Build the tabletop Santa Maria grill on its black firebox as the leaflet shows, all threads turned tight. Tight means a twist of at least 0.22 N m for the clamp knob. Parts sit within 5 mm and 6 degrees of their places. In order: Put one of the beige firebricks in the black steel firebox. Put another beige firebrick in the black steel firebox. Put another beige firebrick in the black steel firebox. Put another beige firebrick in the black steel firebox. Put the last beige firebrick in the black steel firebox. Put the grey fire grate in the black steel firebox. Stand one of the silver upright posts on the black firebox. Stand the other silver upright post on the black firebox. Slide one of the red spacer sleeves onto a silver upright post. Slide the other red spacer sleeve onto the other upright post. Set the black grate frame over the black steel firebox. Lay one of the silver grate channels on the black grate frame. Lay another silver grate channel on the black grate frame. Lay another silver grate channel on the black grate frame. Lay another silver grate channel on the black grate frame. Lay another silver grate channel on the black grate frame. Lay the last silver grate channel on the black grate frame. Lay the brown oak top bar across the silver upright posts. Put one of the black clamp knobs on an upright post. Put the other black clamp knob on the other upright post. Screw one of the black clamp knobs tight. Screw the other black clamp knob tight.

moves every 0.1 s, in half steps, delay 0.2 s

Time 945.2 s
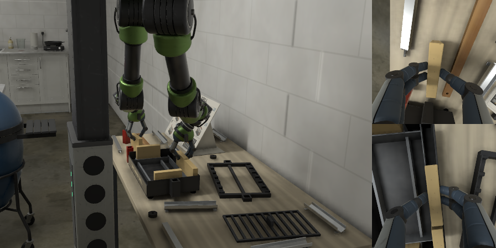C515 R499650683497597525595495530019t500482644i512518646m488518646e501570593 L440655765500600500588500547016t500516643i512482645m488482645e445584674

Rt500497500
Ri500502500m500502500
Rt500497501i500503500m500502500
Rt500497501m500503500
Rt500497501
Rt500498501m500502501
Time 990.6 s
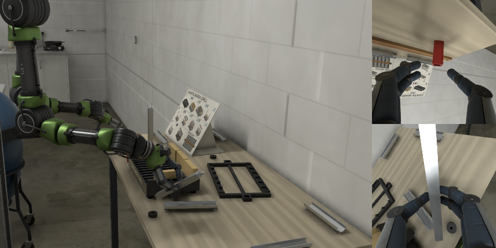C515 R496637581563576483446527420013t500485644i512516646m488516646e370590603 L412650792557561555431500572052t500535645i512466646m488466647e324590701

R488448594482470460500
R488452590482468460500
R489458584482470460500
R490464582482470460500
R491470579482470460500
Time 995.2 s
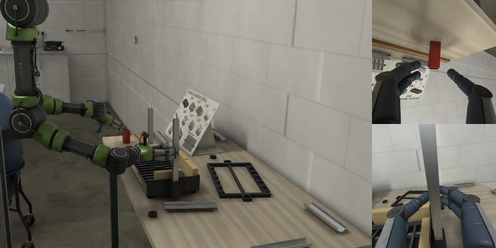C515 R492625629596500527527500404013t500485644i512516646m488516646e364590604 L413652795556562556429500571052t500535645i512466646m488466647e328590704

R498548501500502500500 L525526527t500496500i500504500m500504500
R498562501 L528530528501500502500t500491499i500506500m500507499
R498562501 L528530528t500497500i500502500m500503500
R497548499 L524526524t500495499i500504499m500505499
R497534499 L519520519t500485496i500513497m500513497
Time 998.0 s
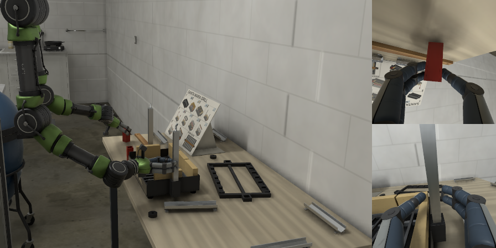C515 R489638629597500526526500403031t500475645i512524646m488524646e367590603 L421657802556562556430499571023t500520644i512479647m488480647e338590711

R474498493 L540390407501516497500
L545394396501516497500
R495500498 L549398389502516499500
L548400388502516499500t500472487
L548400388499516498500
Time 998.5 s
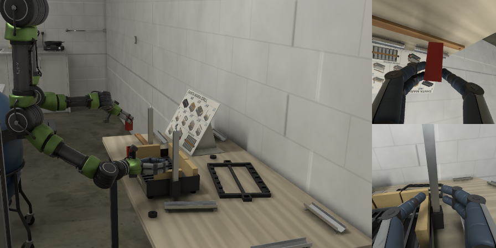C515 R482638627597500526526500403032t500475645i512524646m488524646e361590604 L427636789561561550437500578023t500520644i512479647m488480647e330590706

L548400388499516498500
R497498499 L550402387499516498500
L552402388499514498500
L552402388499512498500
L554402387499510498500
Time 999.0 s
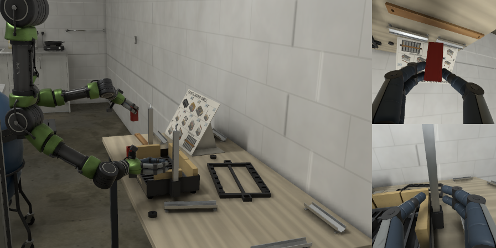C515 R482638626597500526526500403032t500475645i512524646m488524646e361590604 L437617768566561544445500584023t500520644i512479647m488480647e326590706

L554402387500510500500
L554402387500510500500
L557402388498512501500
L557406388497514499500
L553414394497518499500
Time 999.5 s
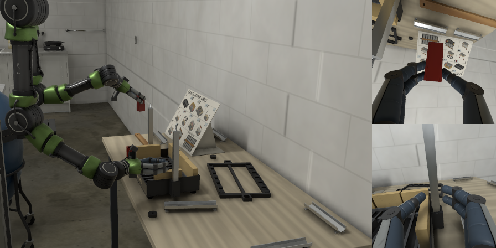C515 R482638627597500526526500403032t500475645i512524646m488524646e361590604 L447599747569560539451499587023t500520644i512479647m488480647e335590708

L548428401497522499500
L537450423496526500500
L526470446496526500500
L514488470496522500500
L504496487497516499500
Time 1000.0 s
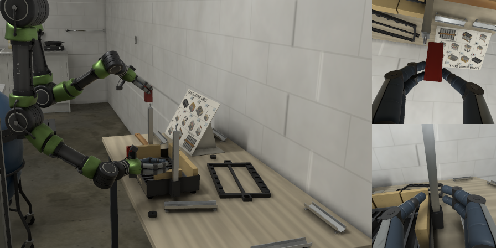C515 R482638626597500526526500403032t500475645i512524646m488524646e361590604 L458584726573561530462501592023t500520644i512479647m488480647e348589706

L500500496497510499500
hold
hold
hold
hold
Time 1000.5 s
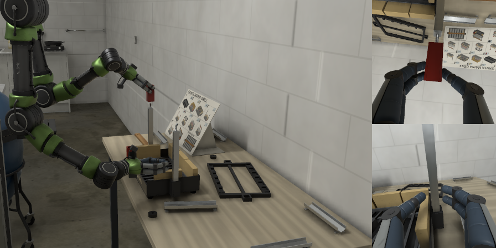C515 R482638626597500526526500403032t500475645i512524646m488524646e361590604 L460583722576562521472503596023t500520644i512479647m488480647e348589706

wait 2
L496500502503504501500
L496504502503506501500
L497514504
L496526502500506500500
L498534501
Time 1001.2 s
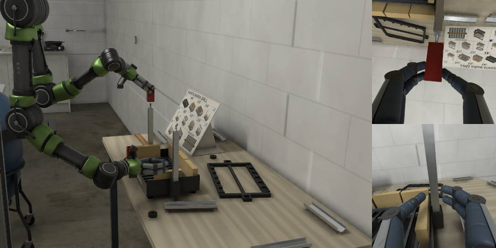C515 R482638626597500526526500403032t500475645i512524646m488524646e361590604 L460583723576562520474502596023t500520644i512479647m488480647e348589706

L497540499500502500500t500473488i500525489
L497538499
L496534500
L496528500
L497524499
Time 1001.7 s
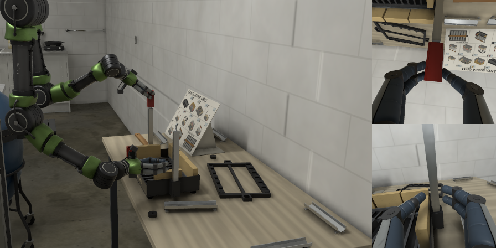C515 R482638626597500526526500403032t500475645i512524646m488524646e361590604 L460590723576562518475502597024t500520645i512479646m488480647e344590707

L498516501
hold
hold
hold
hold
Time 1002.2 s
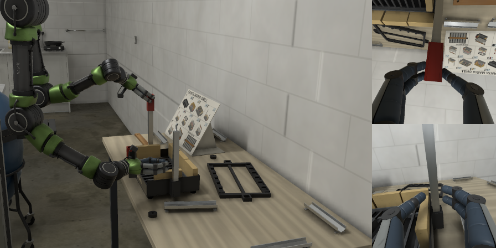C515 R482638626597500526526500403032t500475645i512524646m488524646e361590604 L460594723576562518475502597024t500520645i512479646m488480647e342590707

hold
hold
L497526499
L497556499
L496584500502498499500
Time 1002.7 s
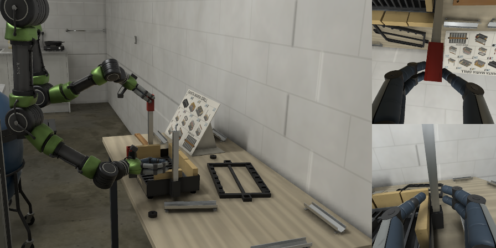C515 R482638626597500526526500403032t500475645i512524646m488524646e361590604 L460594723576562518475502597024t500520645i512479646m488480647e342590707

L496596500
L496602500
L497602499
L496604500
L496604500
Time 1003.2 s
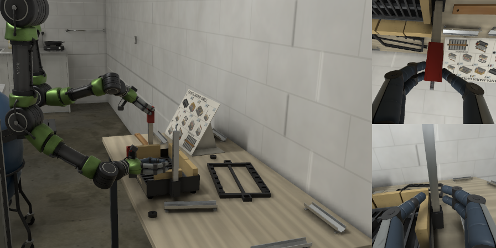C515 R482638626597500526526500403032t500475645i512524646m488524646e361590604 L460610723576562520474501597024t500520645i512479646m488480647e338590708

L496604500
L496602500
L496594500
L497582499
L497560499
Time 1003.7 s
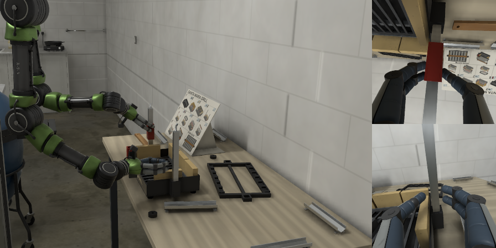C515 R482638626597500526526500403032t500475645i512524646m488524646e361590604 L460630723576561520474501597024t500520645i512479646m488480647e337590708

L497542499t500479492i500519493m500520492
Lt500493498i500507498m500507498
Lt500501500i500499500m500499500
Lt500502500i500498500m500498500
Lt500502500i500497500m500497500
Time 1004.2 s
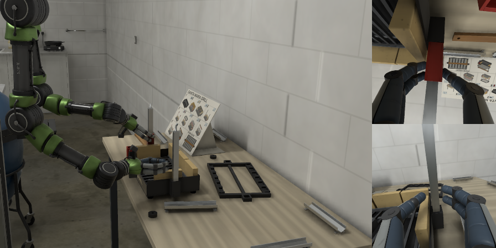C515 R482638626597500526526500403032t500475645i512524646m488524646e361590604 L460640723576561520474501597025t500521645i512479646m488479647e338590708

L498502501t500503500i500496500m500496500
Lt500507500i500494500m500493500
Lt500506500m500495500
hold
Li500499500
